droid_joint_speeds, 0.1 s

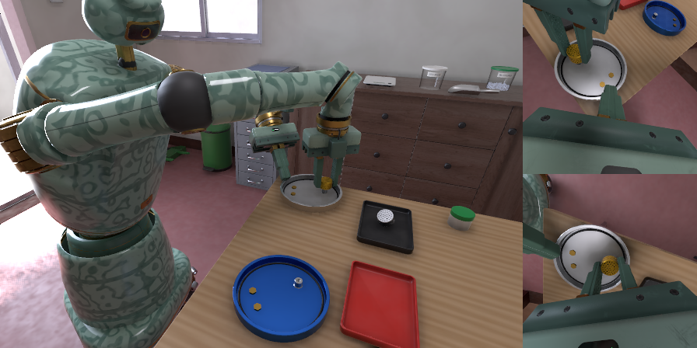R joints 132 1 -110 53 149 -105 145, 679 -27 35, 0 0 -100, 90 43 0, 29. L joints 95 30 -66 118 82 -81 52, 583 -18 31, 43 -59 -68, -82 -58 -1, 0. Torso joints 86. Camera 685 -624 373, -22 84 -49, 97 26 1

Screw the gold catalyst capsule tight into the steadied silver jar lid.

[0.00, -0.04, -0.05, -0.08, 0.09, -0.04, 0.31, 0.85, 0.00, 0.00, 0.00, 0.00, 0.00, 0.00, 0.00, 1.00, 0.000]
